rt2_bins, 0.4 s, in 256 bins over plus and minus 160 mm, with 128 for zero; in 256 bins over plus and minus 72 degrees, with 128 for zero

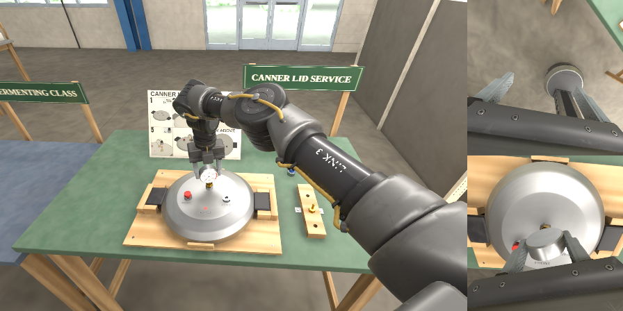R 686 -202 136, 0 0 -100, -20 -98 0, 63. L 435 367 282, 0 0 -100, 0 -100 0, 110. Base. Head -25 38. Camera 129 -36 663, 71 -33 -62, -42 -91 0

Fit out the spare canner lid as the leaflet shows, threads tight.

0 129 129 128 128 128 102 75 128 128 128 128 128 128 0 128 128 128 128 128
